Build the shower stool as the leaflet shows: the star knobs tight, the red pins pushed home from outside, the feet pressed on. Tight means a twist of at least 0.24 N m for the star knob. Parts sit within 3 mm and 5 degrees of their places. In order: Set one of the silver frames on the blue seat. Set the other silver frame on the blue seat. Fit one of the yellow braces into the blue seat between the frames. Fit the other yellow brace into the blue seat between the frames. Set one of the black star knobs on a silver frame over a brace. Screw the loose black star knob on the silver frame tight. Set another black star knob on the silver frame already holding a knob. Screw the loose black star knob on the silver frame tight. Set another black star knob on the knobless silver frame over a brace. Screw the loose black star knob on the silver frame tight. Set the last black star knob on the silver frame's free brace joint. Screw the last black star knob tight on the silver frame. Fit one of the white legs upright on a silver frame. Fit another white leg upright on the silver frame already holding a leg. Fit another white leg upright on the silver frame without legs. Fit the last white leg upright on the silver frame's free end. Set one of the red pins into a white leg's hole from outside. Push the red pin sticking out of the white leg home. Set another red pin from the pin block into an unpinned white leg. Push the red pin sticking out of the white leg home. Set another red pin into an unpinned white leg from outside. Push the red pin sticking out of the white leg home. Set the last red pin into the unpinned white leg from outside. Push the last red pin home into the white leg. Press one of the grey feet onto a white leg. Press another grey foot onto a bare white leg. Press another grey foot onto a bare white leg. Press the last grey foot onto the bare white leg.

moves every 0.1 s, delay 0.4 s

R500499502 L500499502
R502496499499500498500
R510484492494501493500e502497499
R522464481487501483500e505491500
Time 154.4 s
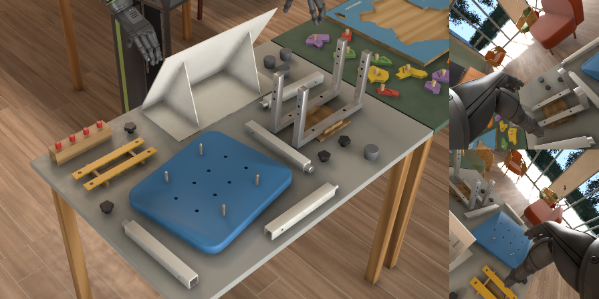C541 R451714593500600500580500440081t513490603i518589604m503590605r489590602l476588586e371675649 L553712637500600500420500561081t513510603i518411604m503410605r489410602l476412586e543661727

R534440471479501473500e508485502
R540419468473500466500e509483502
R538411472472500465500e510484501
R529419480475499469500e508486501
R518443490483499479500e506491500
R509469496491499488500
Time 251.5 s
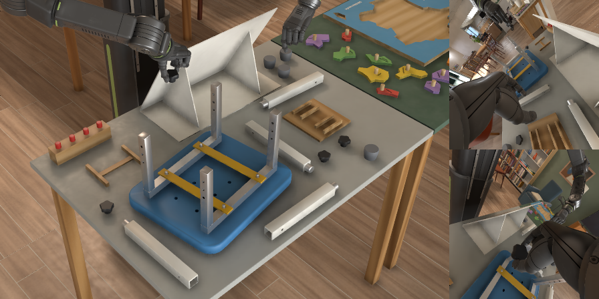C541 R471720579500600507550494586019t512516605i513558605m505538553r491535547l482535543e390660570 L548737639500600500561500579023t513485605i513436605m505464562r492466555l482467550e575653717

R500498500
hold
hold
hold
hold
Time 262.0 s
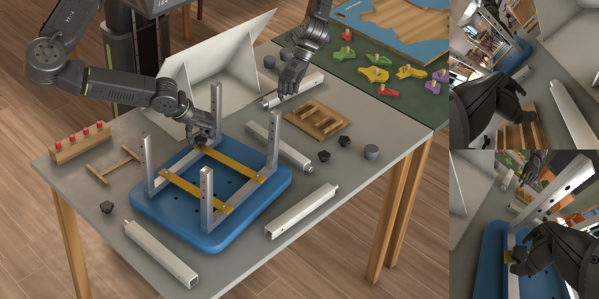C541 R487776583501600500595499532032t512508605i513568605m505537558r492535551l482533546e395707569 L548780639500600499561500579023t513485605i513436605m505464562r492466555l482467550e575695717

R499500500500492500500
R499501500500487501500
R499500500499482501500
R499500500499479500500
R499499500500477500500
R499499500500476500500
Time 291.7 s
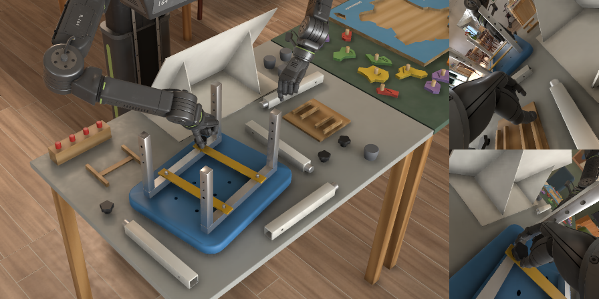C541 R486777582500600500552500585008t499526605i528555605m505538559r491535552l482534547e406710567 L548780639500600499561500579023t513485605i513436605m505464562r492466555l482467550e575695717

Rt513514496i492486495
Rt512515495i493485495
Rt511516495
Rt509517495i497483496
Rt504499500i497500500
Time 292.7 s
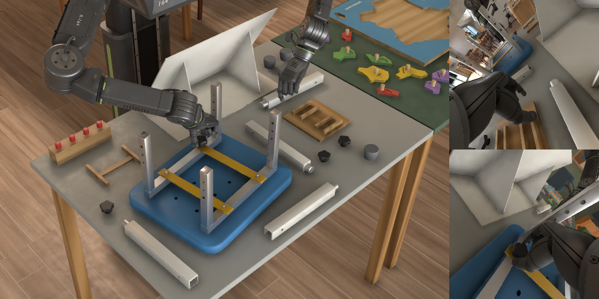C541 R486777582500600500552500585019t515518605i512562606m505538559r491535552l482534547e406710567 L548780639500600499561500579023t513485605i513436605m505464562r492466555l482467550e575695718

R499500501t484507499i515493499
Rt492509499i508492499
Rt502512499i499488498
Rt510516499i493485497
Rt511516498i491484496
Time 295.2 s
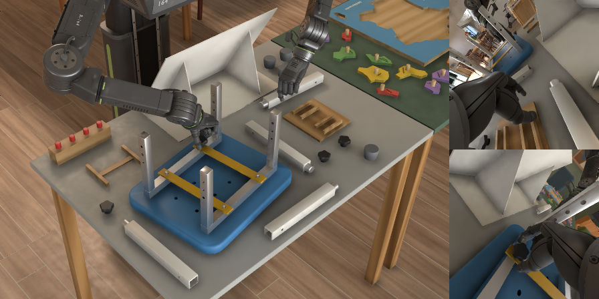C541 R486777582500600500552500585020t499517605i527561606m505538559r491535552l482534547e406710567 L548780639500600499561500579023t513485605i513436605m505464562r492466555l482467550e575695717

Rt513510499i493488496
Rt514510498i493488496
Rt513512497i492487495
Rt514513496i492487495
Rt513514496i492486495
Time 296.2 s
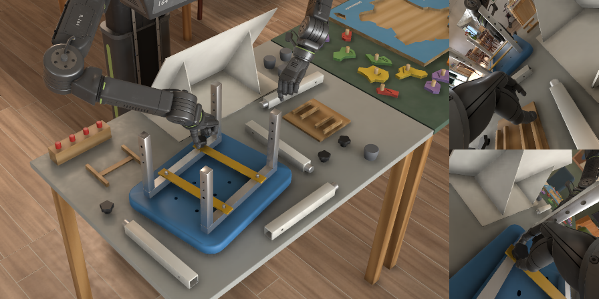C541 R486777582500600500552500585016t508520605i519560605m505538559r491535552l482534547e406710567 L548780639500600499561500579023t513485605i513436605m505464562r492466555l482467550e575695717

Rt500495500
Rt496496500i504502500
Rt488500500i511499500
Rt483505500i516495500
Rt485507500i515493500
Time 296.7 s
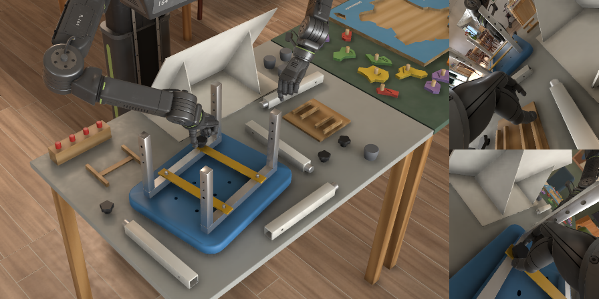C541 R486777582500600500552500585020t514518605i512563605m505538559r491535552l482534547e406710567 L548780639500600499561500579023t513485605i513436605m505464562r492466555l482467550e575695718

Rt494509499i506492499
Rt505513499i497488498
Rt511517498i491484496
Rt514511499
Ri492487496
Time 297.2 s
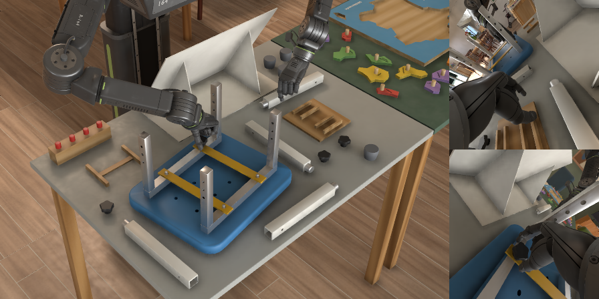C541 R486777582500600500552500585017t496519605i530559605m505538559r491535552l482534547e406710567 L548780639500600499561500579023t513485605i513436605m505464562r492466555l482467550e575695717

Rt513511498
Rt513512497i492487495
Rt513513496i491487495
Rt513514496i491486495
Rt512515495i492485495
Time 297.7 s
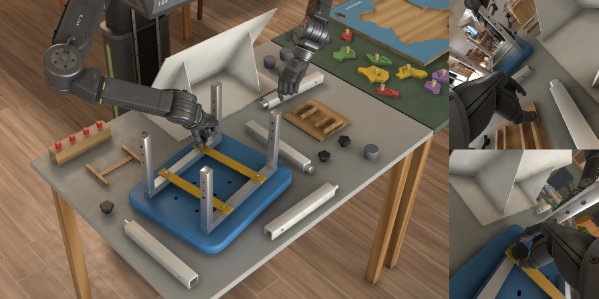C541 R486777582500600500552500585011t500523605i527556605m505538559r491535552l482534547e406710567 L548780639500600499561500579023t513485605i513436605m505464562r492466555l482467550e575695717

Rt511517495i494484495
hold
Rt503500500i497500500
Rt501498499i498502500
Rt500496499i499504500
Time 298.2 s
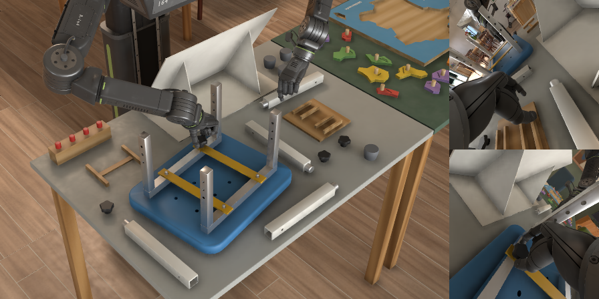C541 R486777582500600500552500585018t511519605i517560605m505538559r491535552l482534547e406710567 L548780639500600499561500579023t513485605i513436605m505464562r492466555l482467550e575695717

Rt497497500i501502500
Rt491499500i508500500
Rt484503500i514496500
Rt484507500i516493500
Rt490508500i510492500
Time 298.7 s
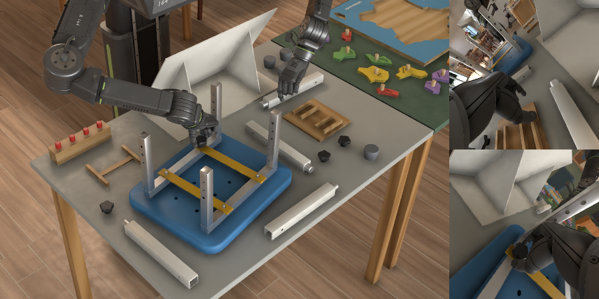C541 R486777582500600500552500585022t515517604i512564605m505538559r491535552l482534547e406710567 L548780639500600499561500579023t513485605i513436605m505464562r492466555l482467550e575695717

Rt500511500i501490499
Rt509515499i493486497
Rt511516498i491484495
Rt513511499i492487496
Rt513510499
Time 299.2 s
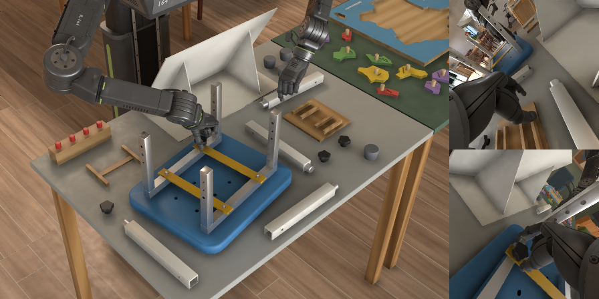C541 R486777582500600500552500585014t496521605i530557606m505538559r491535552l482534547e406710567 L548780639500600499561500579023t513485605i513436605m505464562r492466555l482467550e575695717

Rt514510498i492487495
Rt514512497i492487495
Rt514513496i492487495
Rt513514495i492486495
Rt512516495i493485495
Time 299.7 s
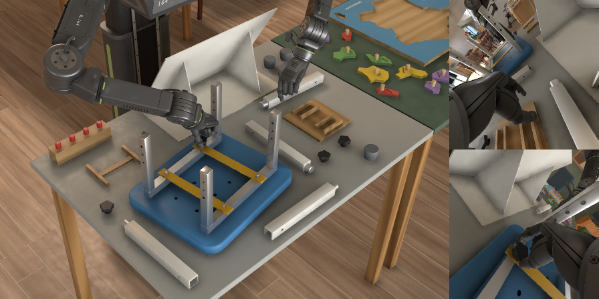C541 R486777582500600500552500585011t501523605i526556606m505538559r491535552l482534547e406710567 L548780639500600499561500579023t513485605i512436605m505464562r492466555l482467550e575695717

Rt510516495
Rt508517495
Rt502498500i498501500
Rt501495500i498504500
Rt499495500i499504500
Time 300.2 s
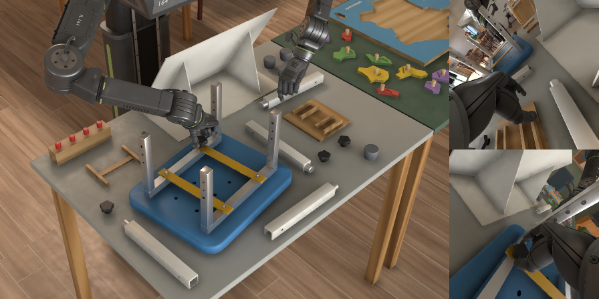C541 R486777582500600500552500585017t512520605i515560605m505538559r491535552l482534547e406710567 L548780639500600499561500579023t513485605i513436605m505464562r492466555l482467550e575695718

Rt494497500i506502500
Rt487501500i513498500
Rt483505500i516494500
R500500501t486508499i512493499
Rt496510499i504491499
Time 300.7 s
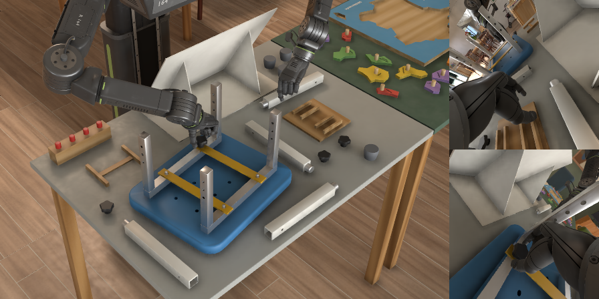C541 R486777582500600500552500585023t514515605i512564605m505538559r491535552l482534547e406710567 L548780639500600499561500579023t513485605i513436605m505464562r492466555l482467550e575695718

Rt506514499i496487498
Rt511516498i492484496
Rt513511499i492487496
Rt513511499i492487496
Rt513511498
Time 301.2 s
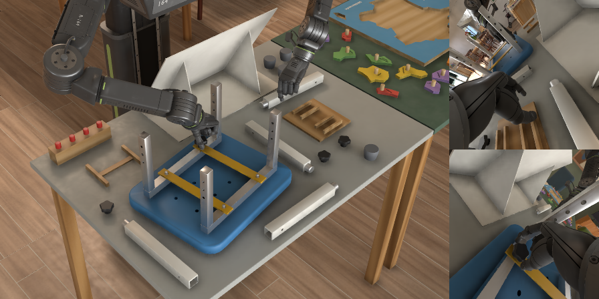C541 R486777582500600500552500585011t497523604i529556605m505538559r491535552l482534547e406710567 L548780639500600499561500579023t513485605i513436605m505464562r492466555l482467550e575695717

Rt514512497i492487495
Rt514513497i491487495
Rt514514496i491486495
Rt514515495i493485495
Rt512517495i495484495
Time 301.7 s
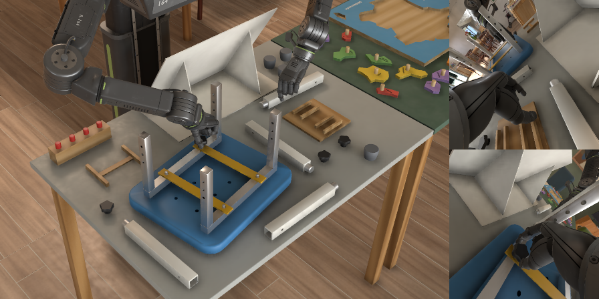C541 R486777582500600500552500585012t501523604i526556605m505538559r491535552l482534547e406710567 L548780639500600499561500579023t513485605i513436605m505464562r492466555l482467550e575695717

Rt510518495i497483495
Rt504500500i496500500
Rt503497500i498503500
Rt501496500i498504500
Rt497497500i503502500
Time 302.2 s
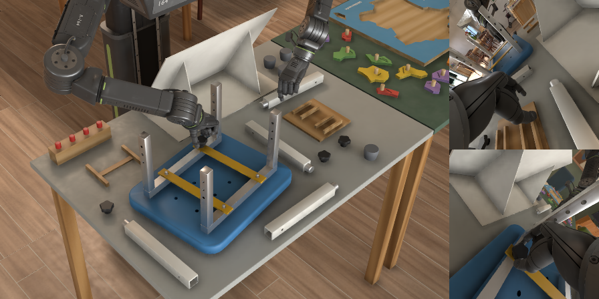C541 R486777582500600500552500585018t512519605i515561605m505538559r491535552l482534547e406710567 L548780639500600499561500579023t513485605i513436605m505464562r492466555l482467550e575695717

Rt490499500i510500500
Rt484504500i516496500
Rt484507499i515493499
Rt492509499i508492499
Rt502512499i499488498
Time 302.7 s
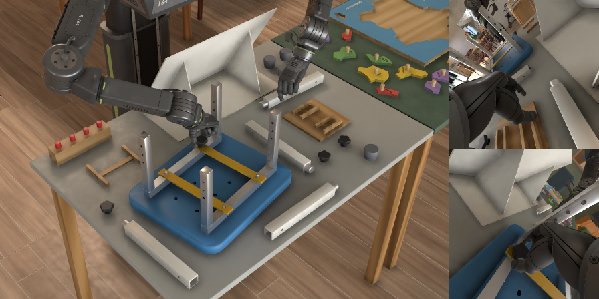C541 R486777582500600500552500585024t513515605i513565606m505538559r491535552l482534547e406710567 L548780639500600499561500579023t513485605i513436605m505464562r492466555l482467550e575695717

Rt509516499i492485497
Rt511516498i491485496
Rt513511499i492488496
Rt514511499i492488496
Rt514511498
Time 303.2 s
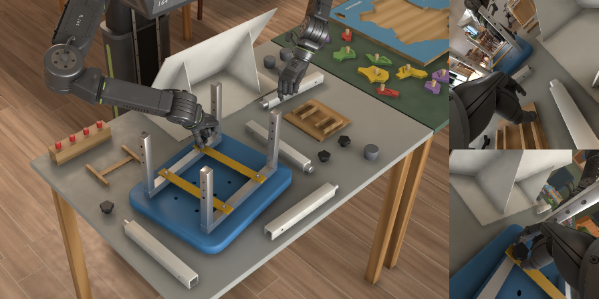C541 R486777582500600500552500585011t497523604i529556605m505538559r491535552l482534547e406710567 L548780639500600499561500579023t513485605i513436605m505464562r492466555l482467550e575695717

Rt514513497i492487495
Rt513514496i492486495
R499500500t513515495i492486495
Rt512516495i494484495
hold
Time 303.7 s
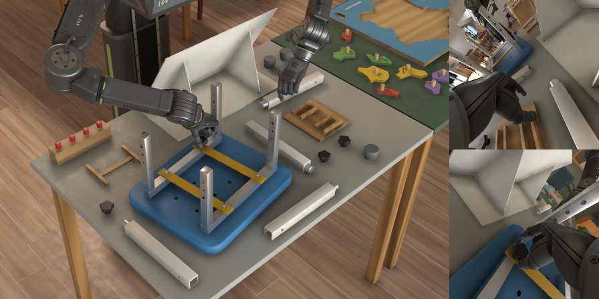C541 R486777582500600500552500585013t502522605i525557605m505538559r491535552l482534547e406710567 L548780639500600499561500579023t513485605i513436605m505464562r492466555l482467550e575695717

Ri499483496
Rt501498499i498502500
Rt500495500i498504500
Rt498495500i501504500
Rt492497500i507501500
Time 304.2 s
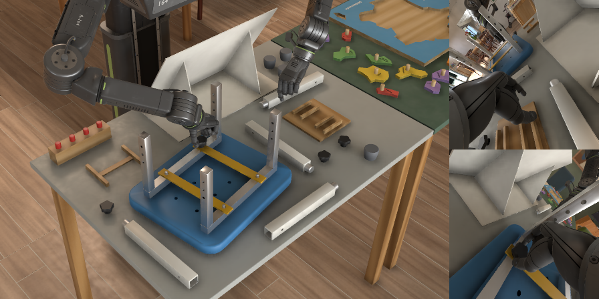C541 R486777582500600500552500585017t514519605i514560605m505538559r491535552l482534547e406710567 L548780639500600499561500579023t513485605i513436605m505464562r492466555l482467550e575695717

Rt486502500i514498500
Rt483506500i516494500
Rt488508500i511493500
Rt497511500i502490499
Rt507515499i494486497
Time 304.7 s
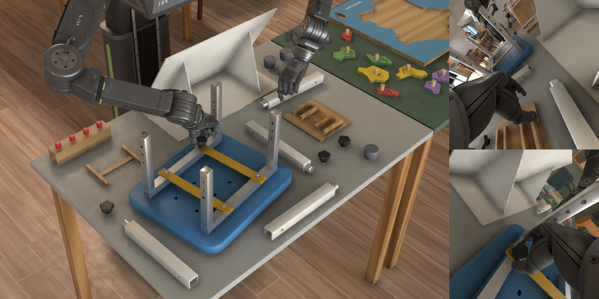C541 R486777582500600500552500585024t513515605i514565605m505538559r491535552l482534547e406710567 L548780639500600499561500579023t513485605i513436605m505464562r492466555l482467550e575695717

Rt512517497i492484495
Rt513510499i492487496
Rt513510499
Rt513510498i491487495
Rt513512497i492487495
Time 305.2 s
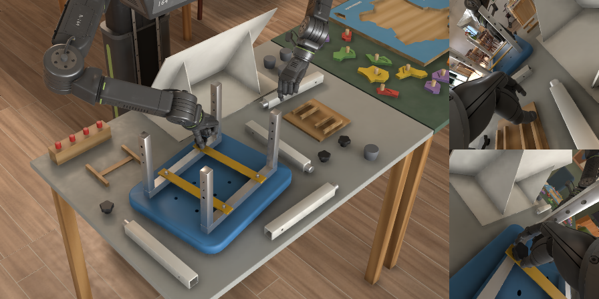C541 R486777582500600500552500585009t498525605i528555605m505538559r491535552l482534547e406710567 L548780639500600499561500579023t513485605i513436605m505464562r492466555l482467550e575695717

Rt514513496i492486495
Rt514514495i493485495
Ri494484495
Rt511516495i495484495
Rt509517495
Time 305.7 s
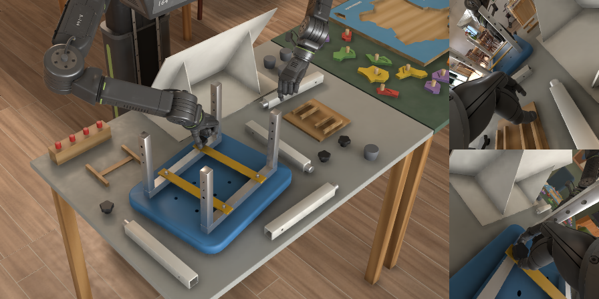C541 R486777582500600500552500585014t503522605i523558605m505538559r491535552l482534547e406710567 L548780639500600499561500579023t513485605i513436605m505464562r492466555l482467550e575695718

Rt504499500i497501500
Rt501496500i498504500
Rt500495500i499504500
Rt495497500i504502500
Rt488500500i511499500
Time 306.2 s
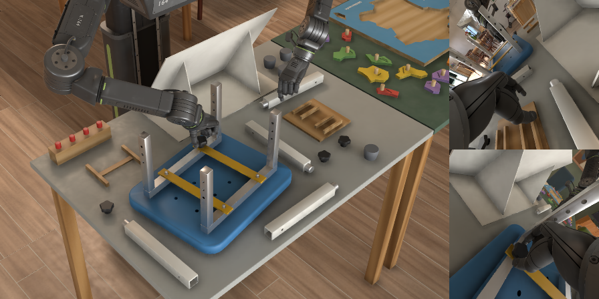C541 R486777582500600500552500585018t514519605i513561605m505538559r491535552l482534547e406711567 L548780639500600499561500579023t513485605i513436605m505464562r492466555l482467550e575695718

Rt483505500i516495500
Rt485507500i515493500
Rt494509499i506491499
Rt504513499i497487498
Rt511517498i492484496
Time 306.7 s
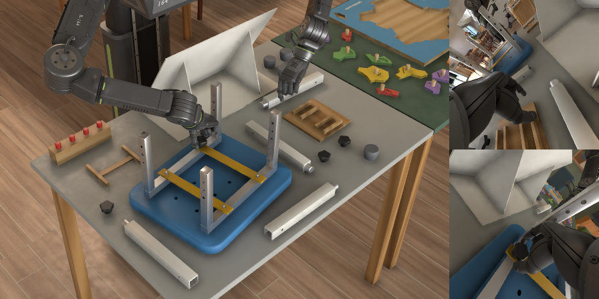C541 R486777582500600500552500585023t507515605i519564605m505538559r491535552l482534547e406710567 L548780639500600499561500579023t513485605i513436605m505464562r492466555l482467550e575695717

Rt514511499i492486496
Ri492487496
Ri491487496
Rt513512497i491487495
Rt513513496i491487495
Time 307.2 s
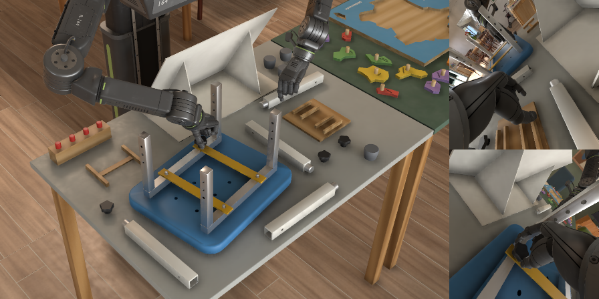C541 R486777582500600500552500585008t498525604i528555605m505538559r491535552l482534547e406710567 L548780639500600499561500579023t513485605i513436605m505464562r492466555l482467550e575695717

Rt513514496i492486495
Rt513515495i493485495
Rt511516495i495484495
Rt509517495
Rt503500500i497500500
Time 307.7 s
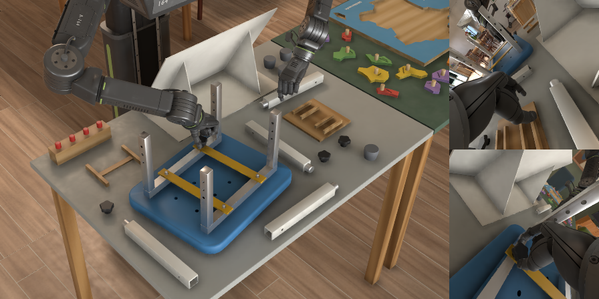C541 R486777582500600500552500585015t505521605i521559606m505538559r491535552l482534547e406710567 L548780639500600499561500579023t513485605i513436605m505464562r492466555l482467550e575695718

Rt501497500i498502500
Rt501495500i499504500
Rt498496500i502503500
Rt491498500i508500500
Rt484503500i514496500
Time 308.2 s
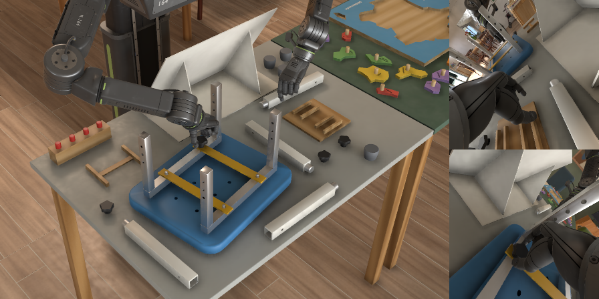C541 R486777582500600500552500585019t514518605i512562605m505538559r491535552l482534547e406711567 L548780639500600499561500579023t513485605i513436605m505464562r492466555l482467550e575695718

Rt483507500i515493500
Rt490509499i510492499
Rt501512499i501490498
Rt509515499i493486497
Rt511516498i491484496
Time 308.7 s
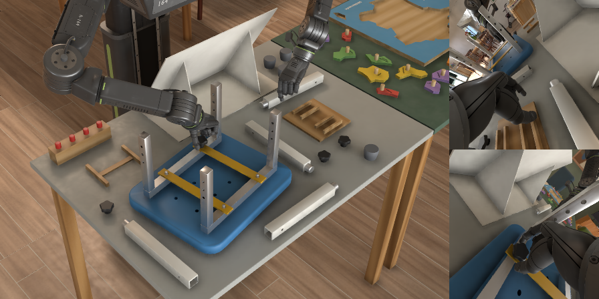C541 R486777582500600500552500585022t503516605i523563606m505538559r491535552l482534547e406710567 L548780639500600499561500579023t513485605i513436605m505464562r492466555l482467550e575695717

Rt513510499i493487496
Ri493488496
Rt514510498i492488496
Rt513511497i491487495
Rt513513496i491487495
